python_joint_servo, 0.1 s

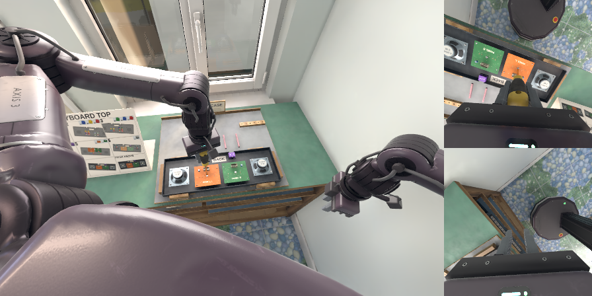R joints 87 57 -100 116 -78 -8 58, 403 -230 177, 0 1 -100, -100 0 0, 25. L joints 104 52 -115 121 -74 0 22, 397 208 208, 0 0 -100, -71 71 0, 32. Torso joints 773. Base. Head 22 55. Camera 123 27 733, 53 21 -82, 37 -93 0
right.servo_j([1.510, 1.003, -1.753, 2.025, -1.365, -0.135, 1.011])
right.gripper.move(0.025)
left.servo_j([1.816, 0.906, -2.010, 2.106, -1.287, 0.000, 0.383])
left.gripper.move(0.032)
torso.move(0.773)
base.move(0.000, 0.000, 0.000)
head.move(0.382, 0.960)

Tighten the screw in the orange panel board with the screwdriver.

right.servo_j([1.513, 1.004, -1.751, 2.027, -1.369, -0.131, 1.013])
left.servo_j([1.843, 0.898, -2.036, 2.106, -1.274, 0.017, 0.853])
left.gripper.move(0.000)
torso.move(0.771)
